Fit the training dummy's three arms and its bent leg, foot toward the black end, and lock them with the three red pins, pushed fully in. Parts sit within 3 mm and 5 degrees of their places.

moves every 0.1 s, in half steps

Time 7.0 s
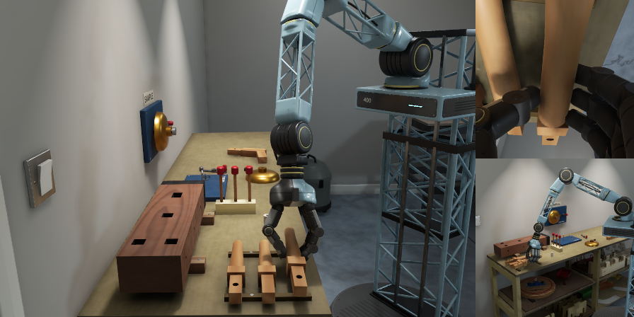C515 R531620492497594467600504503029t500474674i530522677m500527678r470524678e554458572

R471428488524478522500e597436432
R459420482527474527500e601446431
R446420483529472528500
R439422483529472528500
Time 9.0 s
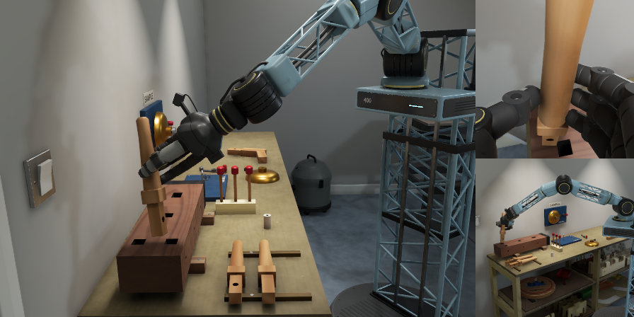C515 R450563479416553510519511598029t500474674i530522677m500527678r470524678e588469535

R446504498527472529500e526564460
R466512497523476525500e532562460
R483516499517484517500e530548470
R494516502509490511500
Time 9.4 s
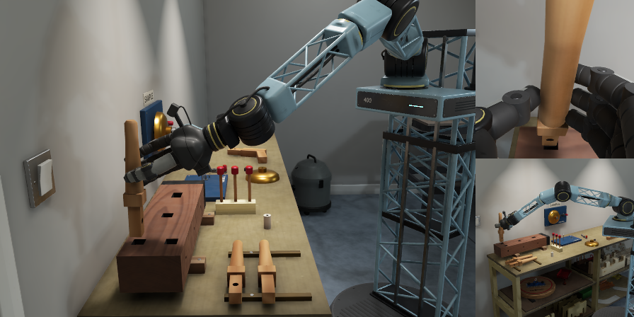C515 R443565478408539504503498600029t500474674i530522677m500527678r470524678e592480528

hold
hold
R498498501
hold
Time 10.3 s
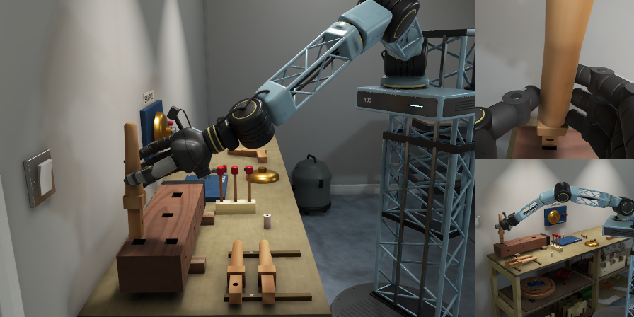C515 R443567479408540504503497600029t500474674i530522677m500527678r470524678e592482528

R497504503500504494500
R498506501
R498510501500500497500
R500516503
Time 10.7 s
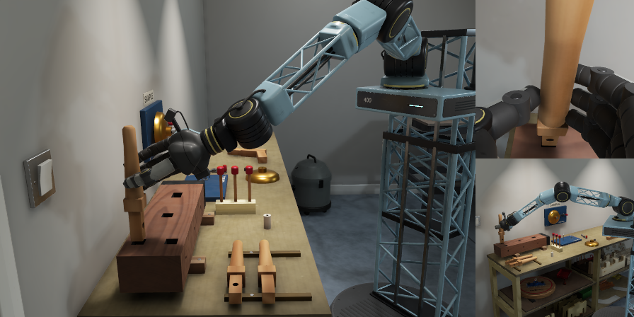C515 R442569479409542506505496600029t500474674i530522677m500527678r470524678e589481529

R500516500
R502516499
R502516499
Rt500527490m500480493
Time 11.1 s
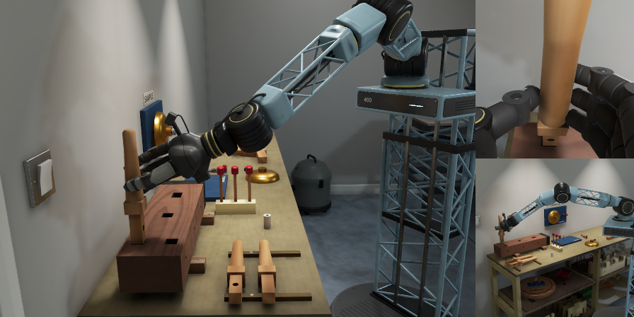C515 R443570479409542506504496600029t500474674i530522677m500526678r470524677e589483529

hold
R500516503
R500516503
R500514503
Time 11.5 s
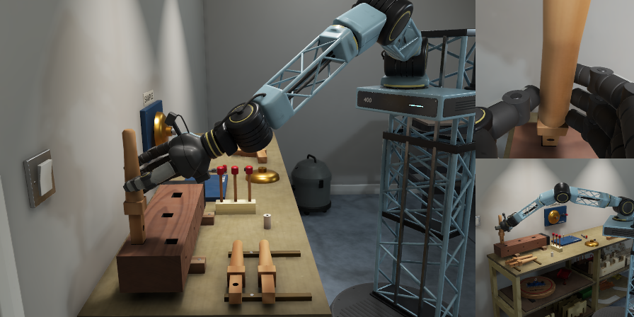C515 R443570479409542505504496600029t500473675i530522677m500526678r470524677e589483529

R500506500
R500498500
R498488501
R500482503
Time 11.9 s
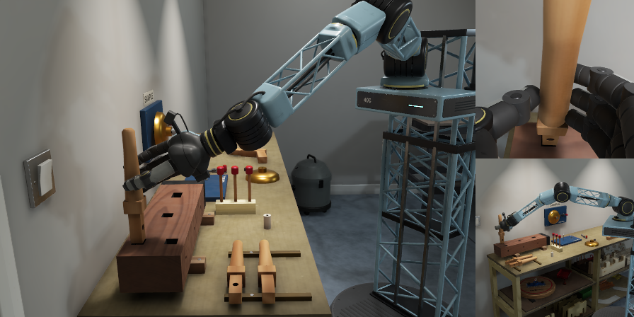C515 R442569479410542506504496600029t500473675i530522677m500526678r470524677e589482529

R501484502
hold
hold
R500498500
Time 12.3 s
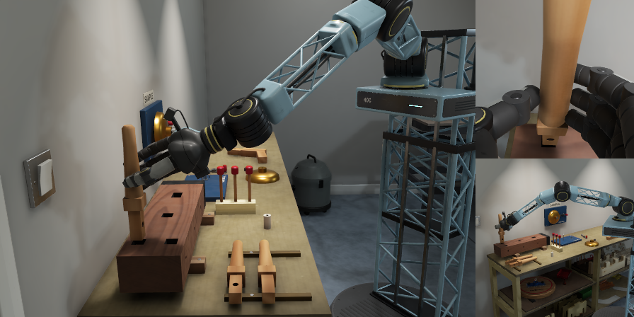C515 R442568479410542506504496600029t500473675i530522677m500526678r470524677e589481530

hold
hold
hold
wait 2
R501502502499498498500
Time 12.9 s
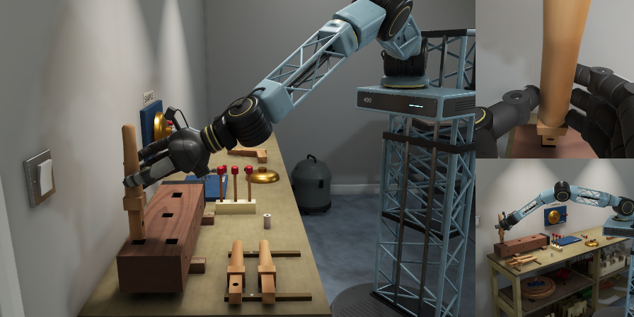C515 R443567479410542505504496600029t500473675i530522677m500526678r470524677e589481530

R501506502499496498500
R501510502497496500500
R501516502
R501518502
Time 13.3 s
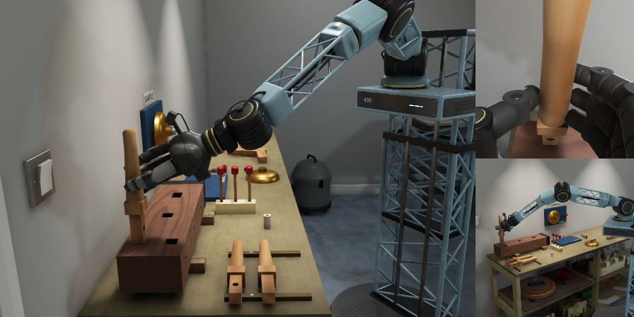C515 R443570479410543503502498600029t500473675i530522677m500526678r470524677e590481529

R498514501
R500508500
hold
R501498502
hold
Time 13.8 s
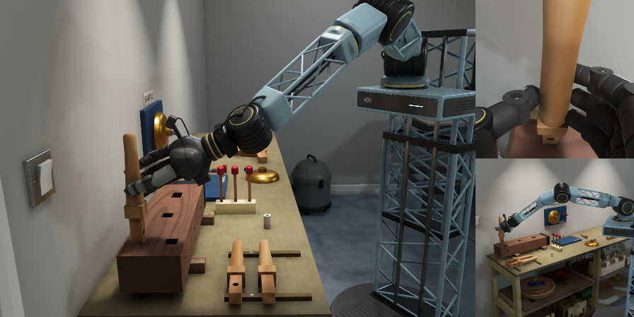C515 R443572479410543503502498600029t500473675i530522677m500526678r470524677e590483529

R501500502
R500512500
R500528500
R500546503
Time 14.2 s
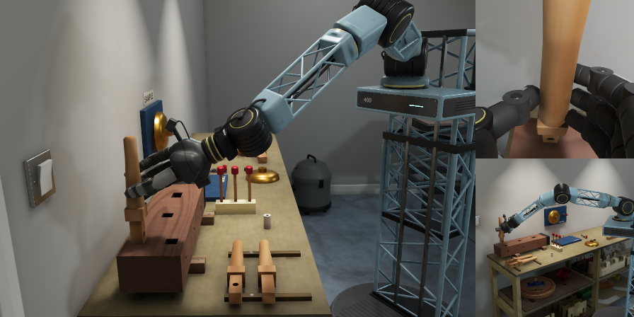C515 R443575479410543503502498600029t500473675i530522677m500526678r470524677e590485528

R501556502
R500554500
R500546500
R501534502
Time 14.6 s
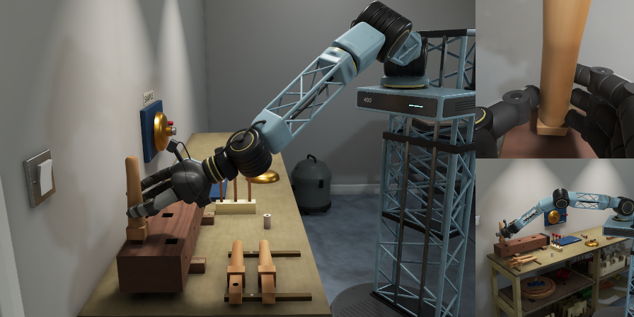C515 R443586479410543503502498600030t500473675i530522677m500526678r470524677e588494527

R501520502
R501508502
hold
hold
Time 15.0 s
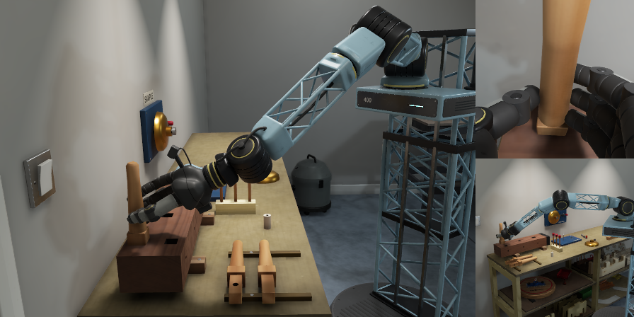C515 R443589479410543503502498600030t500473675i530522677m500526678r470524677e588496527

Rt500514495i500494498m500490497r500492498
Rt500501500i500499500m500499500r500499500
R500502500t500499500i500501500m500501500r500501500
R503500500
R518498500t500500499i500501500m500501500r500501500
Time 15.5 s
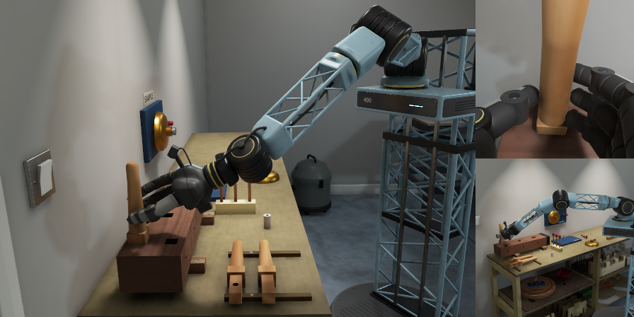C515 R443589479410543503502498600034t500470676i530523677m500528678r470525678e589496527

R534494500i500501500m500501500r500501500
R538492499496504495500t500496500i500505500m500505500r500505500
R536494499489512491500t500493500i500510500m500506500r500508500
R536498506483520483500t500494501
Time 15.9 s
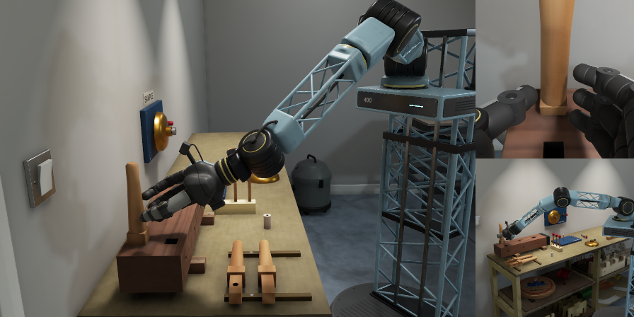C515 R451588479412547505508503600042t500467675i530531678m500532678r470531678e593490525

R549502509477526475500
R561504511471530472500
R567512514469534469500t500499500r500501500
R567518517467534467500
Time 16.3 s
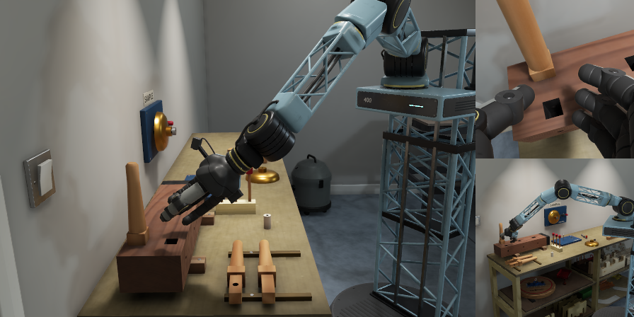C515 R465590482425565512532520593046t500464676i530534678m500534678r470533678e589477531

R565520518467534467500
R565522521467534467500
R564526520469534466500
R562530521469534466500
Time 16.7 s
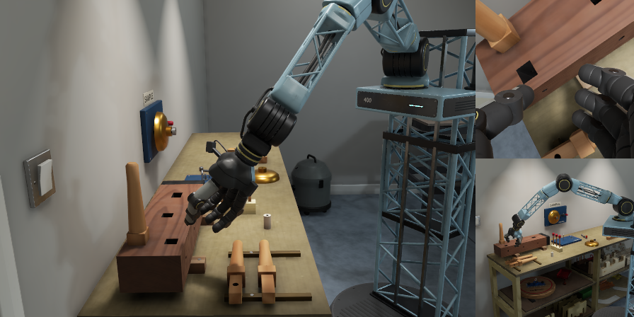C515 R479596486445583510559530575046t500464676i530534678m500534678r470534678e583466539

R561530522467534467500e460462549
R559526521467534467500e458462553
R561526520466534466500e451466560
R559526521466534466500
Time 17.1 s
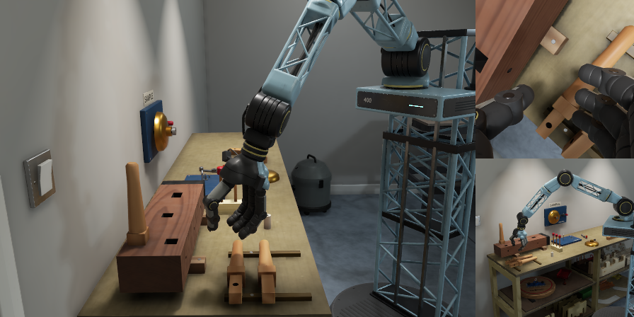C515 R493603490466594499582530549046t500464676i530534678m500534678r470534678e576458549

R558528522466534466500
R558526519467532467500
R556526521466532466500
R555526519465534467500
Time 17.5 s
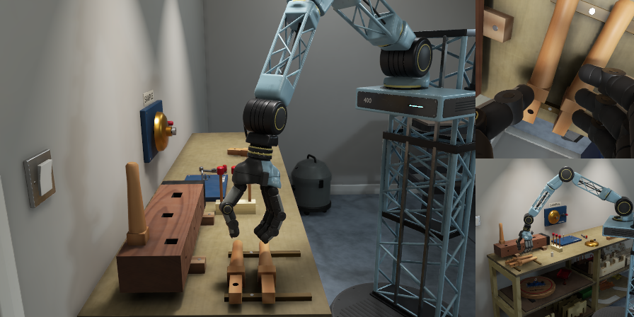C515 R506609493486597482596518521046t500464676i530534678m500534678r470534678e564454564

R549524519466534469500
R541522515471528472500
R529518510478520477500
R514516504484514484500
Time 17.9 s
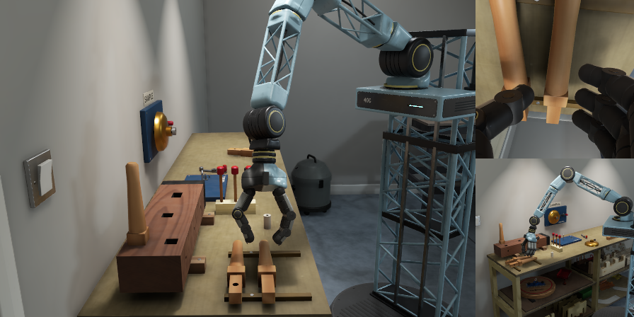C515 R514613495497594465600503500046t500464676i530534678m500534678r470534678e551456580

R506516500491508492500
hold
hold
hold
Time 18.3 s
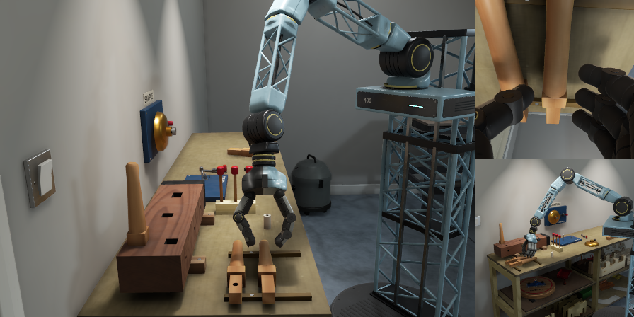C515 R515614495498593463600501497046t500464676i530534678m500534678r470534678e548458584

hold
hold
hold
R500502500
hold
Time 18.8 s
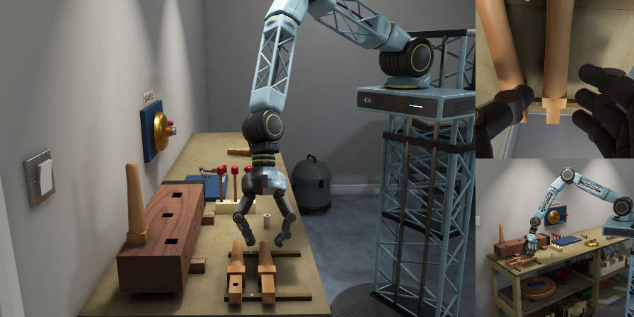C515 R515615495499593463600501498046t500464676i530534678m500534678r470534678e547459584

hold
hold
R500516497
R499534493
R499550490
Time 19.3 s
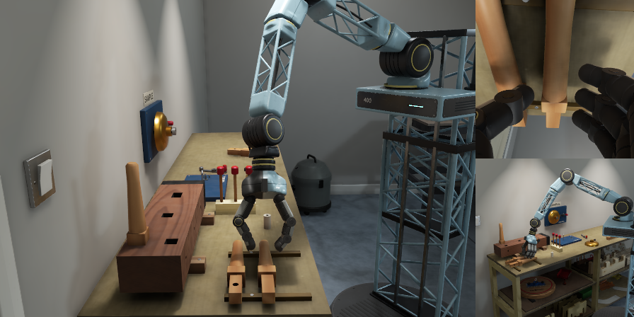C515 R515618495499593463600500498046t500464676i530534678m500534678r470534678e546462583

R501554489
R501548492
R500532494
R499514498500500500500
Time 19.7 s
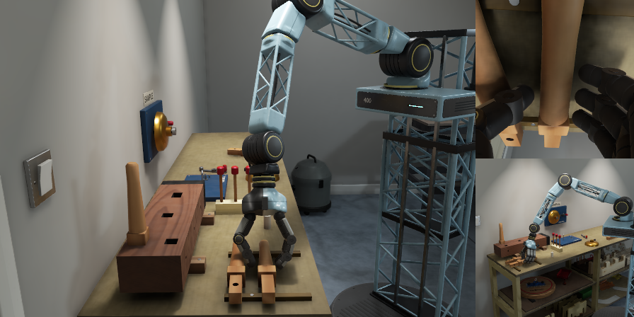C515 R515628492499593463600500498046t500464676i530534678m500534678r470534678e544470579

R500504500
hold
hold
Rt500503500i500497500m500496500r500497500
Rt500507500i500494500m500493500r500494500
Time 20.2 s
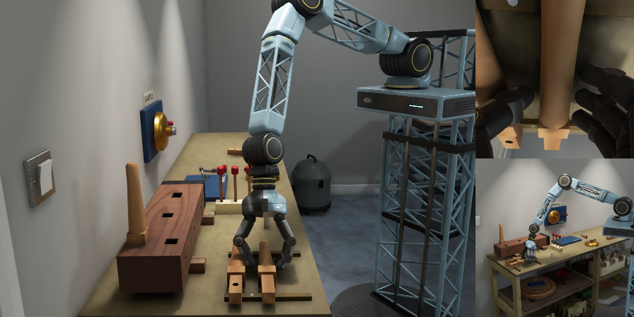C515 R515629492499593463600500498045t500464676i530534678m500533678r470533678e544471579

Rt500510500i500491500m500490500r500491500
Rt500511500i500489500m500494500r500489500
Rt500505500i500496500m500500499r500496500
Rt500499500i500496501m500501500r500501500
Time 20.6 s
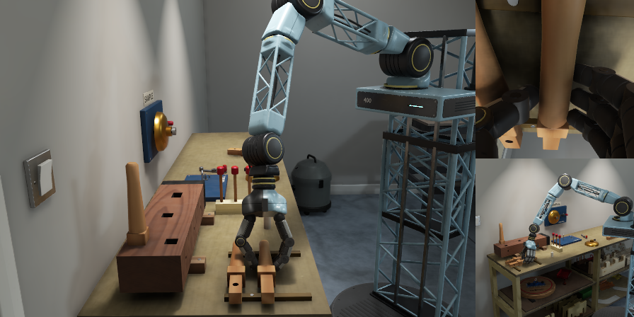C515 R515629492499593463600500498033t500471677i530524678m500528679r470526679e544471579

Rt500507498i500498500m500495499r500496499
Rt500519493i500492497m500488497r500489497
Rt500530488i500487495m500482495r500482495
Rt500532485i500485494m500481494r500481494
R500490500t500531486
R500474500t500530487i500486495r500482494
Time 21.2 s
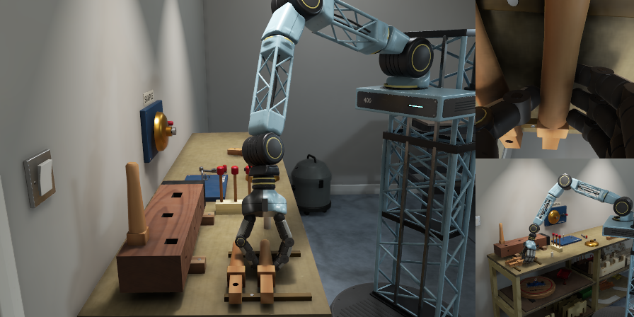C515 R514628492499593463600500498030t500474675i530522677m500527678r470526678e544470580

R501460502500506494500m500482494
R501450504498514486500e500472521
R498442507498522476500
R495432509499532467500
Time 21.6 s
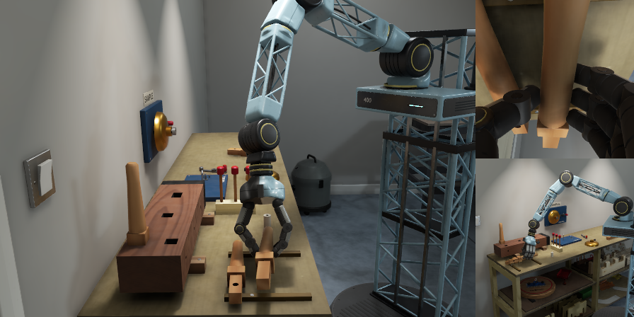C515 R515618493504593462599490488030t500473676i530522677m500527678r470526678e544464584

R490426513499538462500
R487424516498538460500
R477428519498538460500
R470432520497540459500
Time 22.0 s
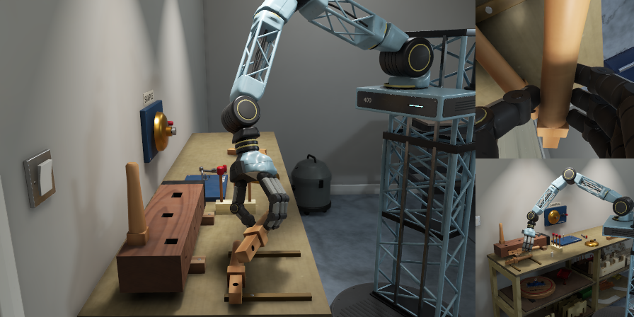C515 R512603496518589458585464461030t500473676i530522677m500527678r470526678e542459595

R466438521498540457500
R458442522498540457500e485504541
R454448523498540460500
R450452524498540460500
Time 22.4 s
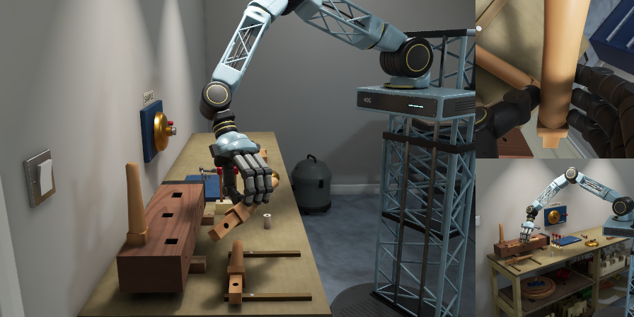C515 R504590501530581450555442440030t500473676i530522677m500527678r470526678e539459604

R445454525498540460500
R440458525498540460500
R437462524498540460500
R438466526496540461500
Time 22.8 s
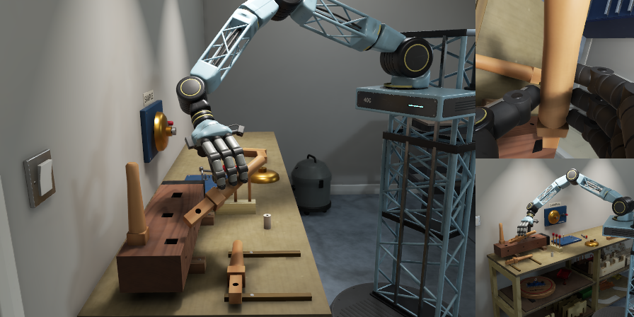C515 R492581506536570439515431430030t500473676i530522677m500527678r470526678e535463611

R438470526496540461500
R437470524498540460500
R438474523497538459500
R438476523496540461500
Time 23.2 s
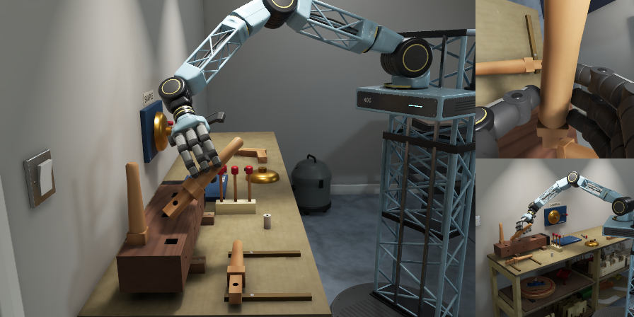C515 R478574511535558427473431432030t500473676i530522677m500527678r470526678e531469618

R440478525498540460500
R444478523498540460500
R447480521498542460500
R449480520498542460500
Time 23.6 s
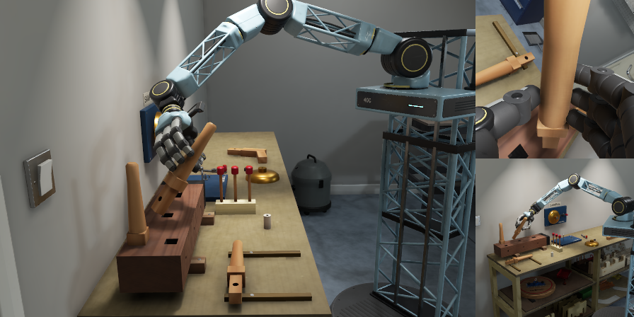C515 R465569515527548417435445447030t500473676i530522677m500527678r470526678e529473624

R454482520498542460500e498498523
R457486518498542460500e501492520
R463486515498542460500
R468488514498542460500
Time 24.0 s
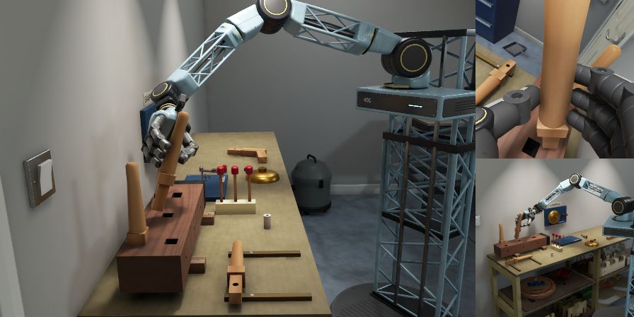C515 R456566519513541410409469473030t500473676i530522677m500527678r470526678e529472629

R475490513499540462500
R484494509497536466500
R493500504499526474500
R497508503500516484500
